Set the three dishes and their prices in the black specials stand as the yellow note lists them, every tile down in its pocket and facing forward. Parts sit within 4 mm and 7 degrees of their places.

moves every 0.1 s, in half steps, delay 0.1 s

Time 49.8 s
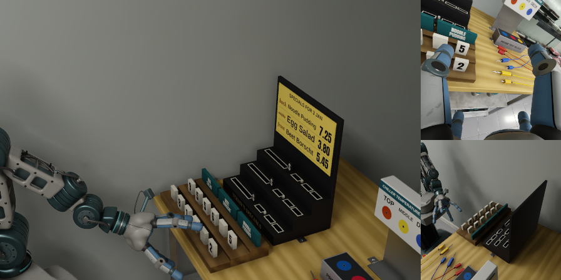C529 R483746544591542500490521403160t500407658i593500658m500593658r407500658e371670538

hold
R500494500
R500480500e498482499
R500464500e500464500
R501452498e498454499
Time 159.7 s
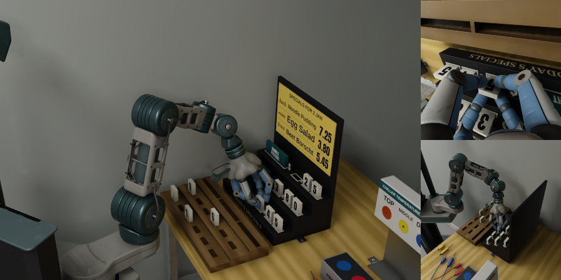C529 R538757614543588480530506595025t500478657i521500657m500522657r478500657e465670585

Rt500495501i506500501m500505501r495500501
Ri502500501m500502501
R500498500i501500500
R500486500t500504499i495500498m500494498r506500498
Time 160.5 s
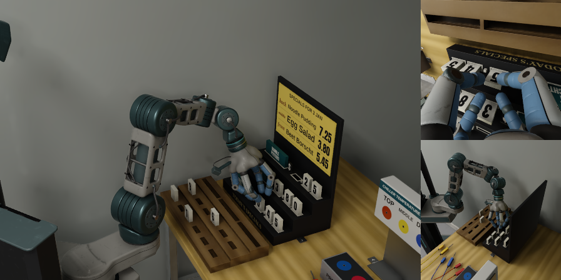C529 R538750614540590481526508596035t500473657i528500657m500527657r473500657e464669583

R477480514489450525500
R457492521487432529500
R438496527486418533500e498494472
R418498531489408536500
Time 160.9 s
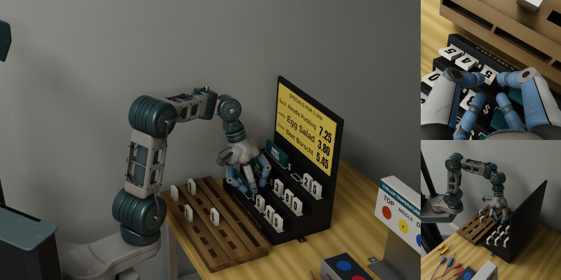C529 R531746618529595488483518597036t500472657i528500657m500527658r473500658e464669580

R406500536491402537500
R392500537493400534500
R387500536498398533500
R390500533503398530500
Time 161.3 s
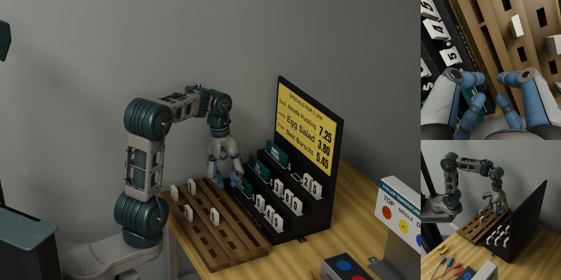C529 R511746626511599496421511560036t500472657i528500657m500527658r473500658e462667574

R397500531506398529500
R408502530510400528500
R419504524511400526500
R429508517516398525500
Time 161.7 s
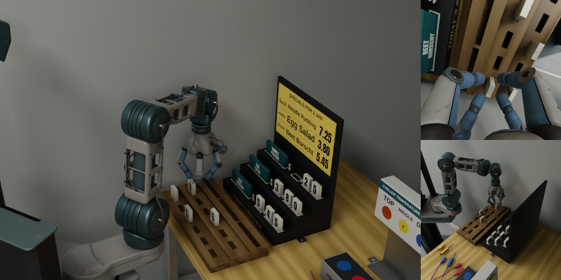C529 R492746631495600500400495500036t500472657i528500657m500527658r473500658e461667570

R438510509518400522500
R450512498519406517500
R459516492518412513500
R468516490515426511500
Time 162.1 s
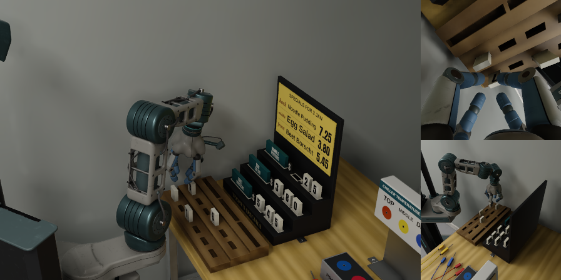C529 R477748633479598502432487428036t500472657i528500657m500527658r473500658e464667570

R478512488513442509500
R485508489510462507500
R491504492506478503500
R494502497501490501500
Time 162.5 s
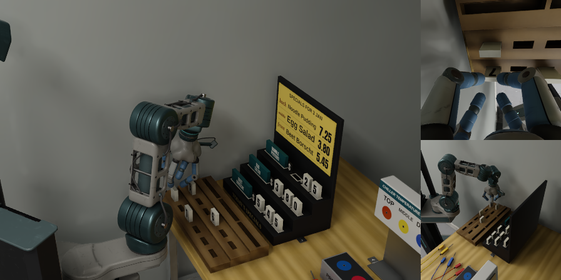C529 R473750631474596501465491407036t500472657i528500657m500527658r473500658e466668569

hold
hold
hold
R501512501
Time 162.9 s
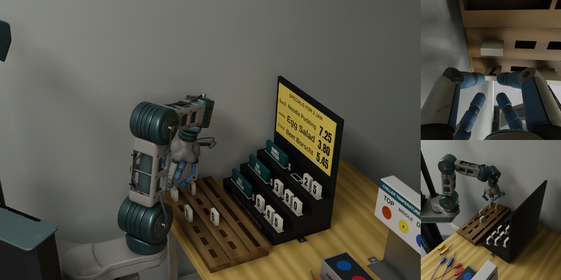C529 R472750631473596500467491406036t500472657i528500657m500527658r473500658e466668569

R501524501
R500532500
R500534500
R501532499
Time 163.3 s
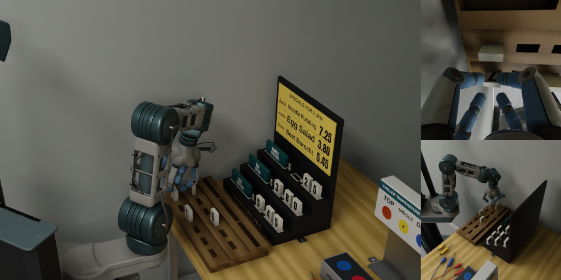C529 R473755631473596500467491406036t500472657i528500657m500527658r473500658e466668570

R500526500t500506500i494500500m500494500r505500500
R500516500t500511500i489500500m500489500
R500508500t500505500i493500500m500494500r506500500
Rt500505500i495500500m500494500r506500500
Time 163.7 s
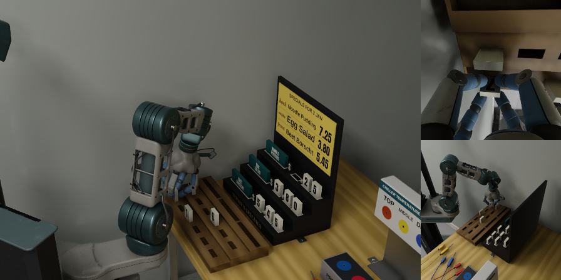C529 R473760631473596500467491406026t500478658i523500657m500523658r476500658e467669571

Rt500502499i498500499m500497499r502500499
Rt500505498i494500497m500493497r505500497
Rt500507497i489500495m500488494r510500495
Rt500508496i487500494m500486493r512500494
Rm500487494
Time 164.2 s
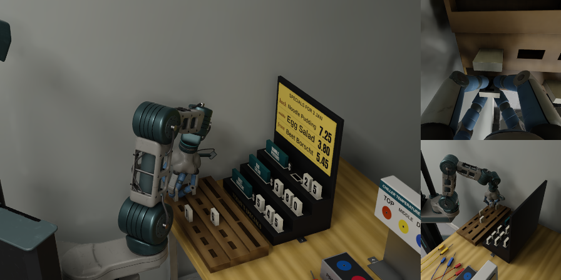C529 R473761631473596500467491406019t500481657i520500657m500519658r479500657e467669571

hold
R500498500
R500492500r510500496
R497482500500502497500
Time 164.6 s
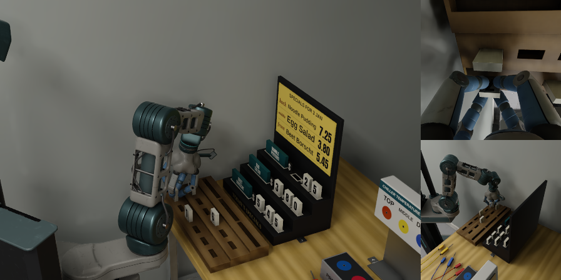C529 R473760631473596500467491406018t500482657i519500657m500519658r480500657e467669571

R497470500500508494500
R503458500497518492500
R511446502495530490500
R526436501494546486500
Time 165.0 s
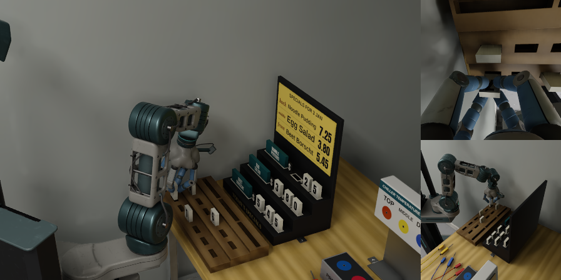C529 R473755631477597501461492408018t500482657i519500657m500519657r480500657e465668568

R540424498493564483500
R554422494493578483500
R569426489495588482500
R587436487498594482500
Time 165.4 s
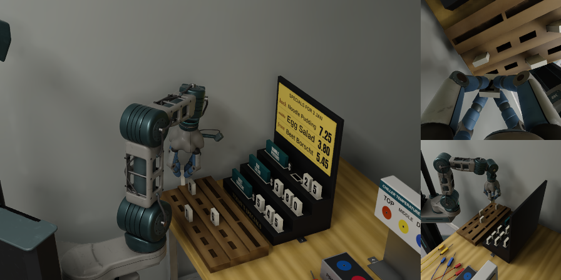C529 R479742631487599504430494429018t500482657i519500657m500519657r480500657e460666563

R603446485502598480500
R614458484506598481500
R619470484509598481500
R624486482512598481500m501488494
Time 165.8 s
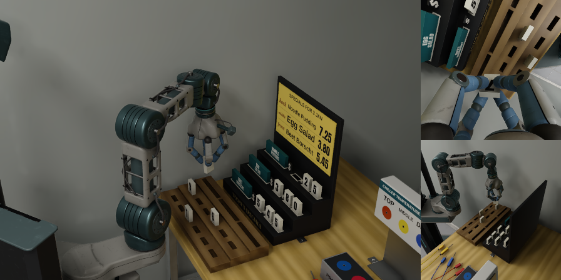C529 R499729628504600507401505489018t500482657i519500657m500519657r480500657e458666563

R627500485515596481500m501488494
R627506487519596482500m501488494
R630510490523596483500m501488494
R627516493525594487500m502488494r509500496
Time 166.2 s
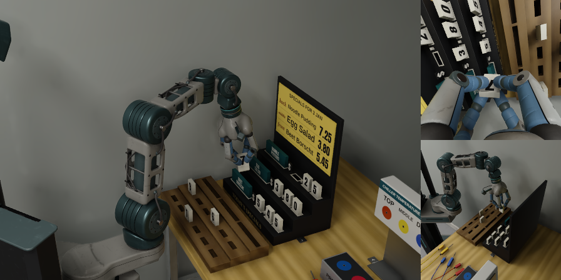C529 R525726625521597508419513557018t500482657i519500657m500519657r480500657e463667570

R619518496528592490500m502488494
R605520503528588493500m502488494
R590520505528584496500m502488494
R571520507524572497500m502488494
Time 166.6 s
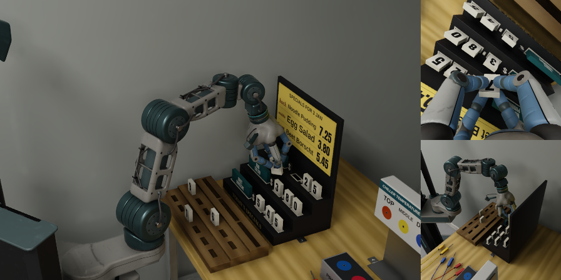C529 R552729624534594507482499598018t500482657i519500657m500518657r480500657e474671577

R554516508520558499500m502488494
R535510509515542498500m502488494
R520506507511528499500m502488494
R510502504506514500500m502488494
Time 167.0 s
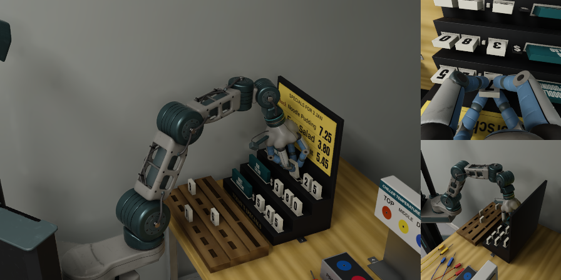C529 R564732626537593505525485596018t500482657i519500657m500518657r480500657e482675583

Rm502488494
Ri487499494m502488494
Rm502488494
Rm502488494
R500502500500500500500t500506497i489499494m502489494r508499496
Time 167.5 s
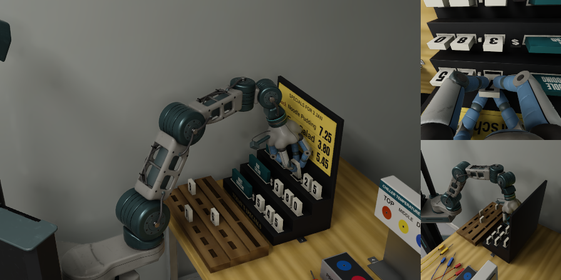C529 R566732626537593505531482593018t500482657i519500657m500519657r480500657e483676584

R500504500501502501500t500505498i490499495m502491496r506499497
R499506501501504501500i491499496m502492496r505499498
R500510503t500504498i492499496m502493496r504499498
R500512503m502493497
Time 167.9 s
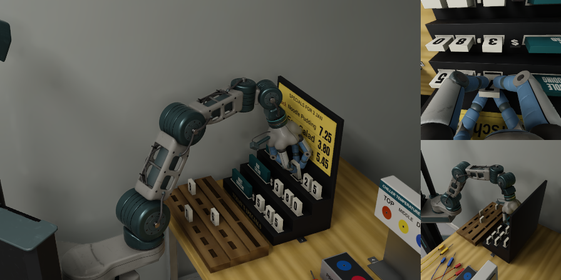C529 R566733626537593505533482593018t500482657i519500657m500519657r480500657e483676584

R503510500501500496500i493499497m502493498r503499499
R506510500504500493500t500504499m502494498
R506510503505500491500t500503499m502493497
R504510504504500493500m502493497
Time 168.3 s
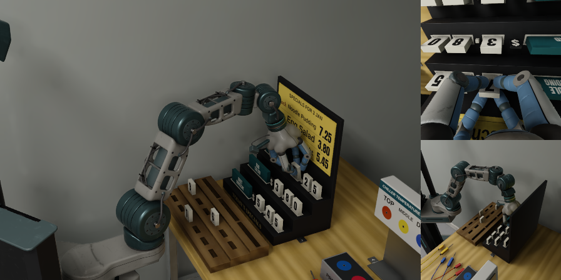C529 R566736626540592506533480592019t500482657i519500657m500519658r479500657e482676583

R503510503503498494500m502493497
R504512501m502493497
R504510501i494500497m502493497
Rm502493496
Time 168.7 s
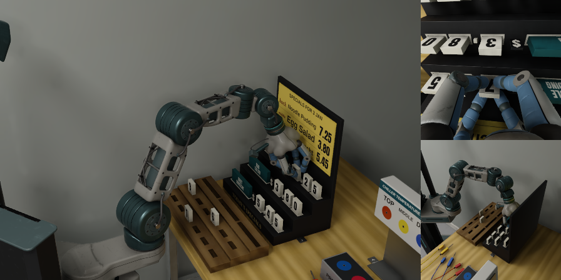C529 R567737627542590508531477592019t500482657i519500657m500520658r478500658e481674581

Rm502493497
Rm502493497
Rm502493497
Rt500502499i495500498m502494497r503500498
R503504500503500494500t500501500i498500500m501498499r501500500
R501502501505500491500t500499500i501500500m500501500r499500500
Rt500497500i503500500m500503500r497500500
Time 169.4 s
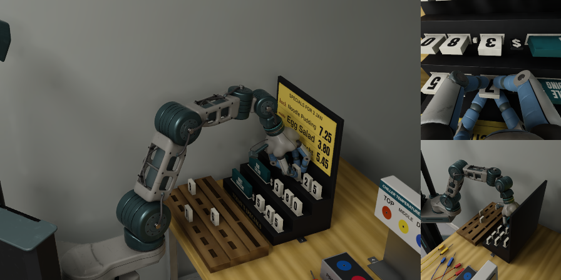C529 R567737627544590508531476592020t500482657i519500656m500520658r478500658e480674580

Rt500495500i505500500m500505500r495500500
R501500501t500491500i509500500m500508499r493500499
Rt500491500i510500501m500507499r494500499
Rt500496501i505500501m500503500r499500500
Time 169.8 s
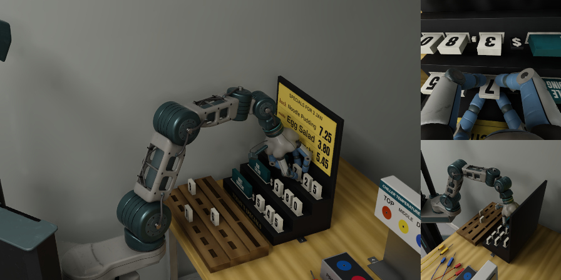C529 R567738627546588510530474592034t500474657i526500656m500527658r471500658e479673579

R500496500t500490501i510500501m500509500r492500500
R500486500t500484500i515500500m500515500r485500500
R497468497t500486500i514500500
R490446493m500511500r492500500
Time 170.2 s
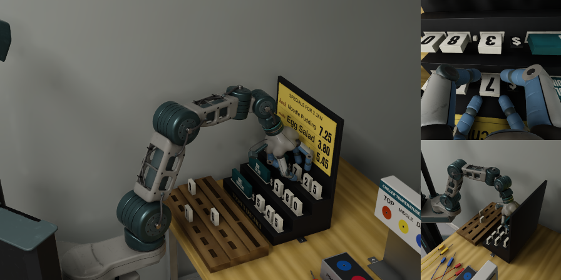C529 R567736627546588510530474592057t500460657i539500657m500536657r461500658e479673579

R476432484500500500500m500510500r497500500
R452428473501498501500i501500500m500507500e464482468
R427434461503498503500m500502500e448474448
R404456449502498507500m500499500
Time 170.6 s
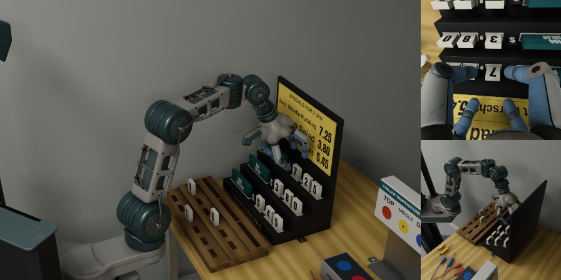C529 R559722623545588511529474592072t500456658i544500657m500547657r456500657e474671576

R389480447502498510500m500498500
R379494443501498511500
R379504440502500513500
R381512444501500514500
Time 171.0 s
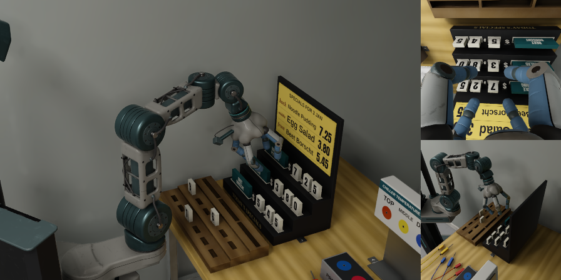C529 R536718612540591513529474592071t500456658i544500657m500545657r456500657e458666560

R390516449499498513500
R404518460501498511500
R426518469499498510500
R452514479
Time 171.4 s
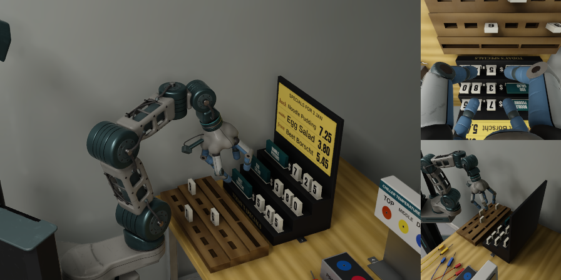C529 R515721602534593515530474592071t500455658i544500657m500545657r456500657e444669544

R472508489499500504500
R487504496
hold
hold
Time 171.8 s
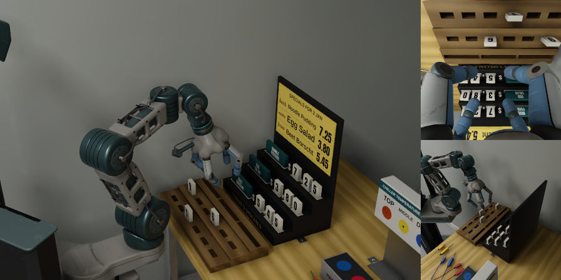C529 R509722600532594515530475592071t500455658i544500657m500545657r456500657e440672540

hold
hold
hold
hold
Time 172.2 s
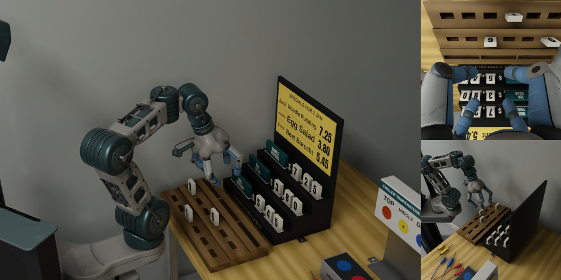C529 R509723600531594515531475592071t500455658i544500657m500545657r456500657e440672540

hold
hold
hold
hold
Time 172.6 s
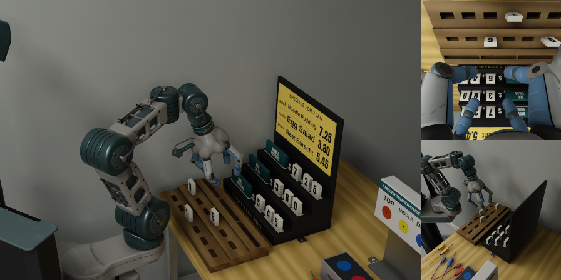C529 R509723600531594515531475592071t500455658i544500657m500545657r456500657e441672540

done
